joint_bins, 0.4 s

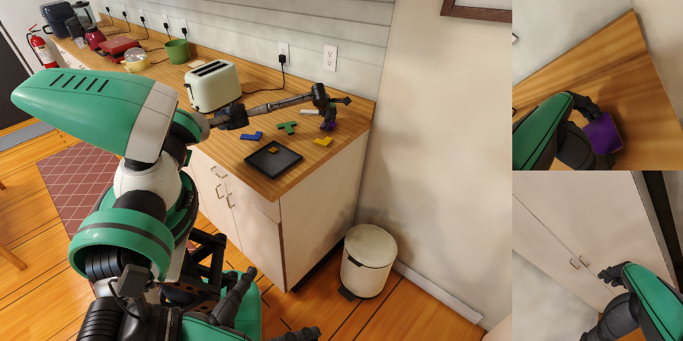R joints 23 44 54 141 -106 104 -88, 362 -349 329, 64 68 -36, 69 -72 -12, 96, tips 15 -12 123, 21 106 124, 4 106 125, -13 107 122, -28 104 102. L joints 63 53 -38 64 29 -83 62, 601 558 20, 1 0 -100, -44 -90 0, 54, tips 15 -10 125, 24 -79 126, 6 -80 125, -10 -41 58, -21 -40 52. Torso joints 249. Base. Camera 380 -525 737, -9 75 -66, 99 2 -11

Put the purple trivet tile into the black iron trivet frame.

128 128 128 128 128 128 128 255 128 128 128 128 128 128 128 128 128 128 128 128 128 128 128 128 142 137 154 147 124 97 105 128 128 128 128 128 128 128 128 128 127 127 128 128 127 127 128 128 128 128
